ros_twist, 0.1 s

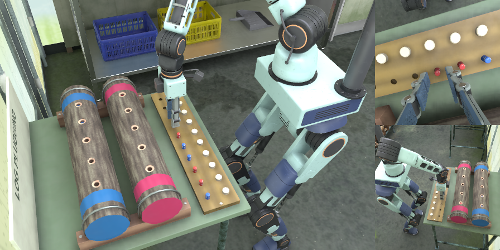R 401 -75 61, 1 0 -100, 0 100 0, 34. Base. Camera 646 746 887, -24 -66 -71, -94 34 0

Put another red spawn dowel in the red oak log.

twist: {linear: {x: 0.000, y: -0.001, z: -0.037}, angular: {x: 0.00, y: 0.00, z: 0.00}}
gripper: {position: 0.034}
cmd_vel: {linear: {x: 0.000, y: 0.000}, angular: {z: 0.00}}
